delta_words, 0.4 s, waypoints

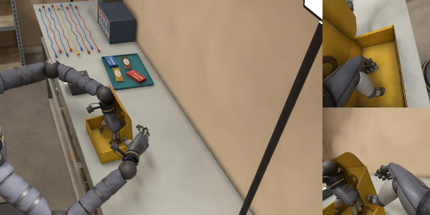R -14 1100 1133, -32 40 86, 73 -47 49, 60, tips 14 10 124, 21 85 125, 4 85 125, -12 85 122, -27 88 110. L -135 1234 1239, -27 96 10, -76 -27 59, 55, tips 15 -11 125, 21 -82 126, 4 -80 125, -12 -83 122, -28 -85 109. Base. Camera 1260, 7 64 77, 99 -10 0

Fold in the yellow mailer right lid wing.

R left 10 down 2 away 19 tipnear 1 tipleft 1 open 5t503495500i500500500m500500500r500500500 L left 3 down 14 away 2 tipaway 1 tipleft 2 open 8t500500500i500498500m500486502r500500500l500500500 B500500500
